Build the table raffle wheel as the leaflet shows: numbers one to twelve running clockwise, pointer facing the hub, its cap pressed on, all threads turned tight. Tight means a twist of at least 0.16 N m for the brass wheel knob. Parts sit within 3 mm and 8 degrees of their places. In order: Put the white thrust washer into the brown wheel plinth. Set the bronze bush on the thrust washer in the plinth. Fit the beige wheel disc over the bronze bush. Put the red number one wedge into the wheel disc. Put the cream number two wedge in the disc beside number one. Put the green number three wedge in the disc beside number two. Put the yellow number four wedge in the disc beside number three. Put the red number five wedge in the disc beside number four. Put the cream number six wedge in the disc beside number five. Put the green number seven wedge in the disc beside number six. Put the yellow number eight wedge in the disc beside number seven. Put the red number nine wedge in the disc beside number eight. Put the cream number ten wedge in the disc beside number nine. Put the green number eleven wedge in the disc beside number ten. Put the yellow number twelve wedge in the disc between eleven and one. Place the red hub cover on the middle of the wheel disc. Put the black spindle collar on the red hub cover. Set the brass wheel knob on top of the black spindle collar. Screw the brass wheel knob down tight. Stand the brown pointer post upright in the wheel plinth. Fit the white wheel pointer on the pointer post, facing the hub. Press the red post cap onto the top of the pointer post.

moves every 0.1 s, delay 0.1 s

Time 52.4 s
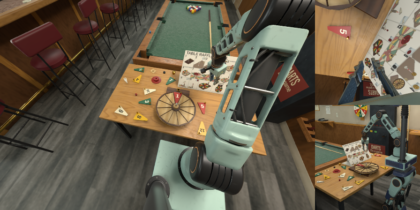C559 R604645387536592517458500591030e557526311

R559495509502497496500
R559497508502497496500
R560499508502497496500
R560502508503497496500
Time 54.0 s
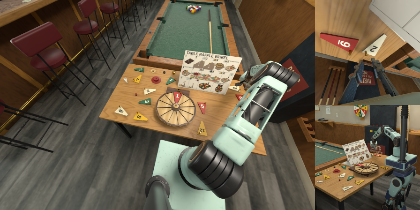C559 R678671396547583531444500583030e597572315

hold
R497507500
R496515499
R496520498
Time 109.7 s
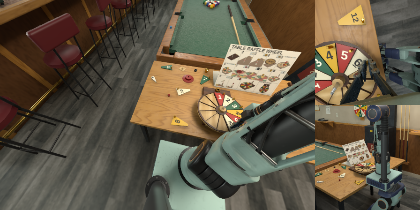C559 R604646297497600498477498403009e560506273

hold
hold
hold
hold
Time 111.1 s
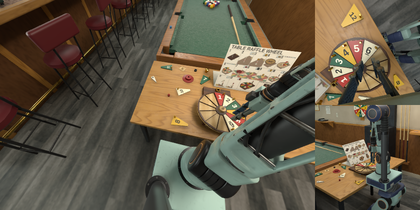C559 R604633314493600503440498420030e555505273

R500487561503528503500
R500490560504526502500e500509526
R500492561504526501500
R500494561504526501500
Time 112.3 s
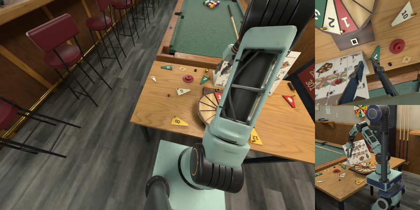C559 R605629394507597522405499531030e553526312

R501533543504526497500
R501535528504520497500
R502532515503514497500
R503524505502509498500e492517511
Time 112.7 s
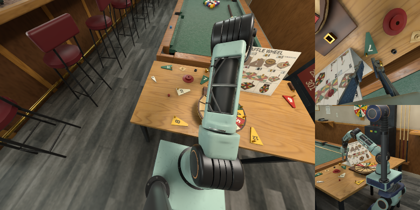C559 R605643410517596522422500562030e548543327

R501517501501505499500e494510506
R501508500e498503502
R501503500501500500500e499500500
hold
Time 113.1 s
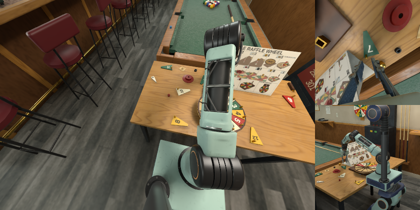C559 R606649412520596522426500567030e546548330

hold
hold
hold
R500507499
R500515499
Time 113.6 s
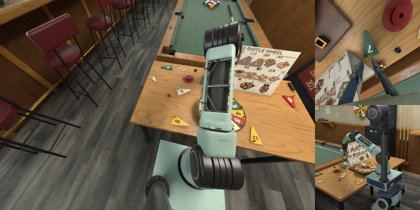C559 R606650412520595522426500567030e546548330

R500519499
R500518500
R501514500
R501510500
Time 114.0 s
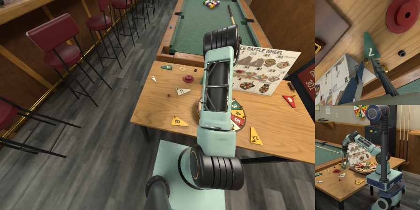C559 R606657411520595522426500567030e546551332

hold
R500501499
R500500500500500500470
hold
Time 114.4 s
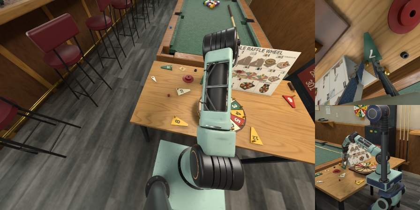C559 R606659411520595522426500567030e547552332

hold
hold
hold
hold
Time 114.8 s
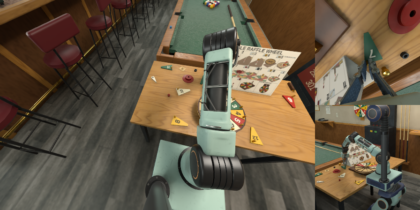C559 R606659411520595522426500567009e547553332

hold
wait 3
R499488498500505500500
R499475495500512500500
R495464486500523499500
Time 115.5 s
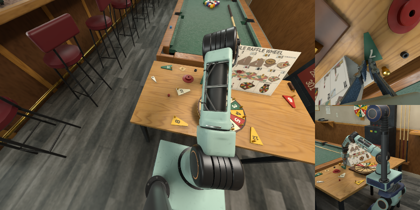C559 R606658411520595522428500569008e546552332

R492462476499533499500
R488462464499539499500
R487467455499540500500
R487470448499541500500
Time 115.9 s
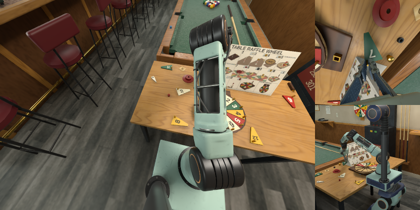C559 R602642401528595510465500594008e533544328

R487473444499541500500e467488486
R487478442498539500500
R487481441498537500500
R488484440498536500500
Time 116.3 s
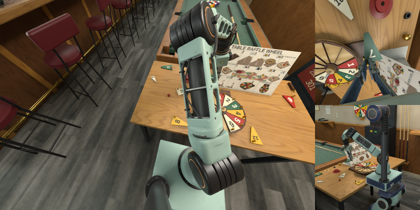C559 R596630377529595493525500597008e519537322

R489487439498535500500
R491490437498535500500
R492492438498534500500e488493489
R493495437498534500500e490494491
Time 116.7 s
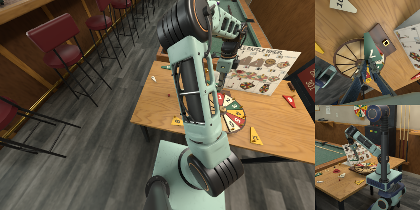C559 R591624350521595478571501571008e511531314

R494498437499533501500e494495493
R496503437499533501500e498497496
R497508438498533501500
R497515443498532501500
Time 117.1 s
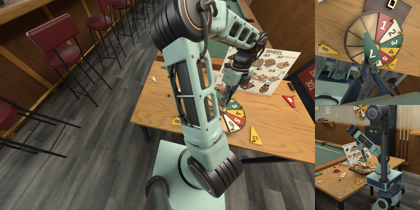C559 R588624323507595471596502527008e508528310

R498523449499531500500
R499529466499525500500
R500531484499516500500
R500525495499507500500
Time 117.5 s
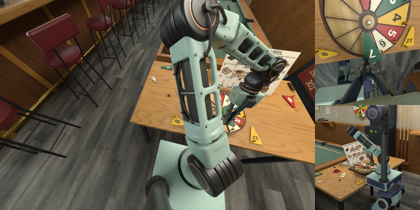C559 R587633302492595469598503483008e514530315

R500517499500502499500
R500508500
hold
hold
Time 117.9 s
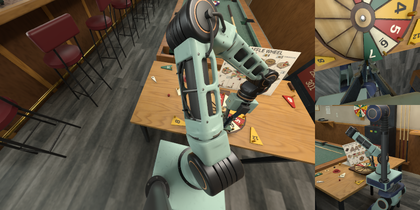C559 R587641301490595469597502476008e517534319

hold
hold
R501504499501501501500
R502507499502501501500
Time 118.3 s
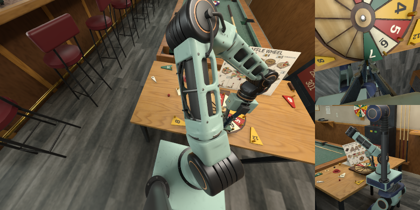C559 R587641301490595470597503476008e516534319

R501508499
R499507500501500500500
R500506500
R501505500
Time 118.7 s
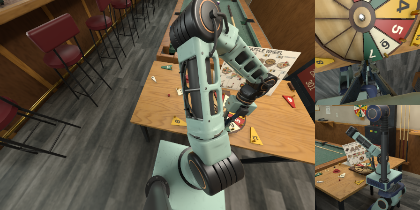C559 R587645300489595471597504476008e519534320

R500504500
R499503500
hold
hold
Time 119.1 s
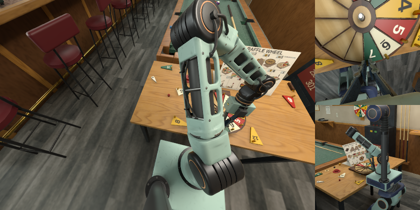C559 R587646300489595471597504476008e520535321

hold
R500500500500500500517
hold
hold
hold
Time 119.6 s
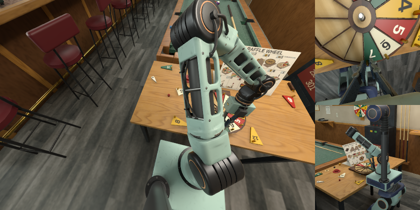C559 R587646300489595472597504476021e520535321

hold
hold
R500488500500499500500
R499478501501496500504
R493481507504481499500
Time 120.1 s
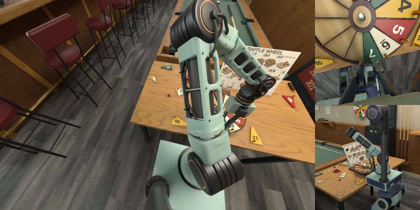C559 R587644300489595471597504476026e519534319

R486489513506466499500
R476495519507457500500
R470499523508454502500
R465501525508454503500
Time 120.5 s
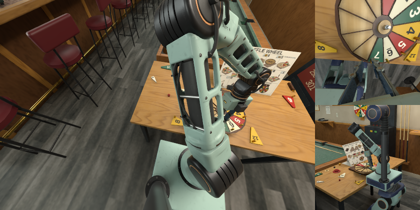C559 R581639306502598478598503522030e509523304

R461503525507453505500
R458504522506453506500
R457505520505454507500
R454506517504453509500
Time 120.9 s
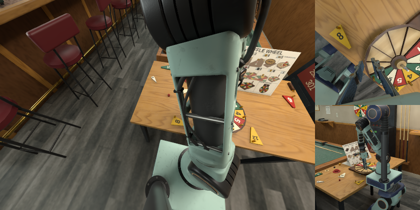C559 R565640316507600493559502581030e508511283

R455507514503454509500e523490487
R455508511501453510500e516495497
R455509508499454510500e509500506
R458509505498455510500e502504513
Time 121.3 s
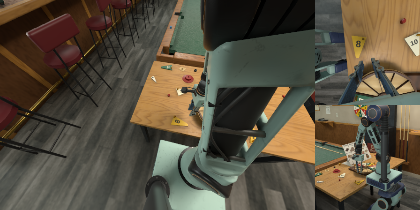C559 R545643323497600498491502600030e516506277

R463510503497458509500
R472510501496463507500
R483509500496472505500
R492507499498482504500
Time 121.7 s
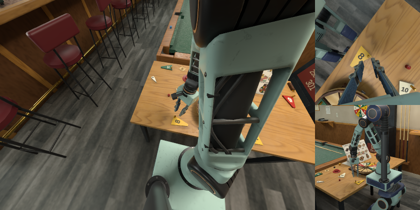C559 R529647325489599489432501574030e515509283

R497507499499490502500
R499504500499496501500
hold
hold
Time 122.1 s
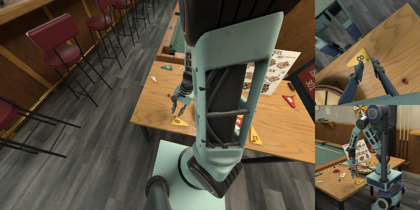C559 R526650324488598484420500559030e514511288

hold
hold
R500508499
R500516498
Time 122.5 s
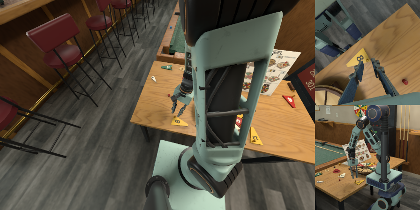C559 R526650325488598484420500560030e514511288

R500519498
R500518499
R500514500
R500509500
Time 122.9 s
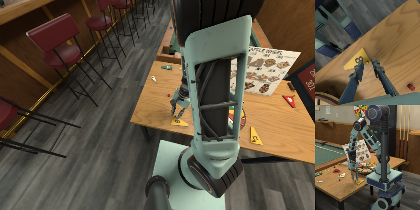C559 R526658324488598484420500560030e512515294

R500504500501500500500
hold
hold
R500500500500500500470
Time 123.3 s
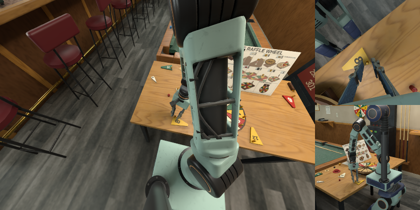C559 R526660324488598484420500560030e512516296

hold
hold
hold
hold
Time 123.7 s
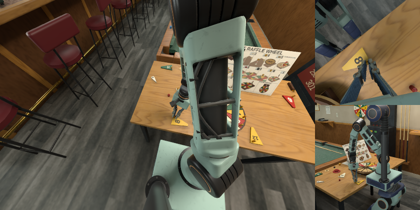C559 R526660324488598484420500560009e512516296

hold
hold
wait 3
R501488500500497500500
R504476500500493500500
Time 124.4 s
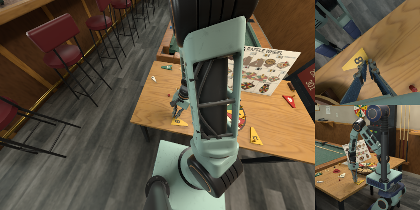C559 R526659324488598484419500559008e512516296

R513467499500487500500e509484474
R524461499500481500500e516483472
R534460498500476500500e523484472
R542462497500474500500e525487475
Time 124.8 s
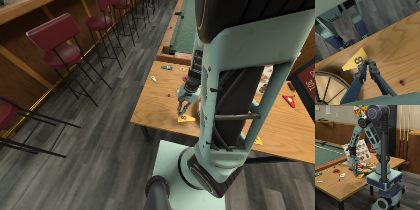C559 R534644323492598483408499539008e517509285

R547465494499472500500
R550468491499470500500
R552475487500469500500
R552483482500467500500
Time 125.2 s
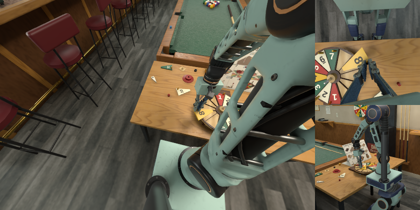C559 R555629320498598482400497496008e529503273

R544501479500467500500
R535519479500470499500
R521529486499479499500
R509531494499489499500
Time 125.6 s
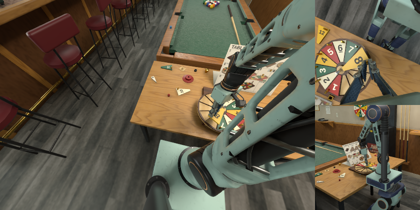C559 R572632311505598483412497453008e535502268

R502525499500495499500
R500515500
R500507499e495503508
Re496502504
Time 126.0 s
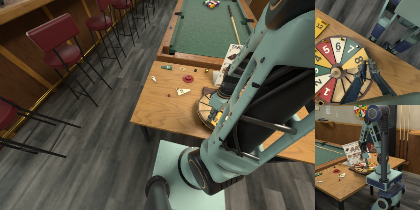C559 R573641310507598484415497447009e533505279

hold
hold
hold
R500491500
R500483500
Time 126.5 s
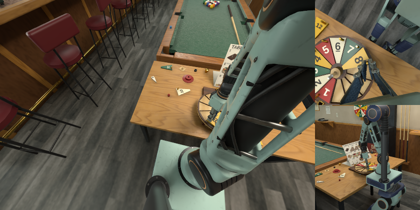C559 R573641310507598484415497447009e532505280

R500479500
R500480500
R500484500
R500489500
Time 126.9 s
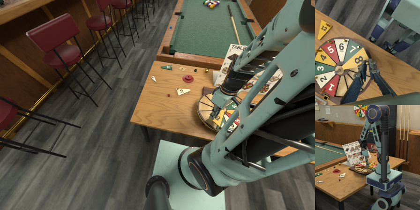C559 R573633310507598484415497447009e534502269

R500495500
hold
R500500500
hold
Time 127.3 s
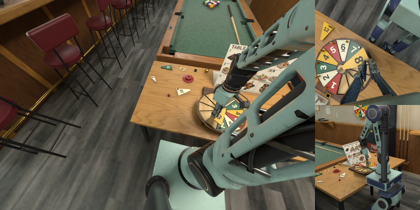C559 R573630310507598484415497447009e536501266

hold
R494495508498498498500
R490493514496496496500
R496499506498496497500
R504509493502497500500
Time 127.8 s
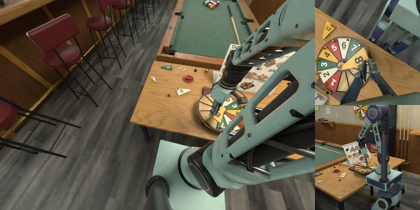C559 R571628314510598481417498445009e534502268

R507521490
R505529493501499500500
R502527497
R501517499
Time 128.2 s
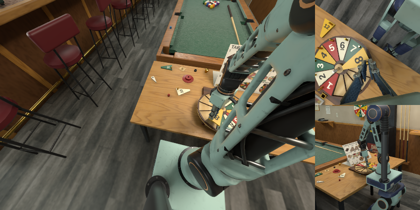C559 R573637311511598483418499442009e532503274

R500508499
hold
hold
hold
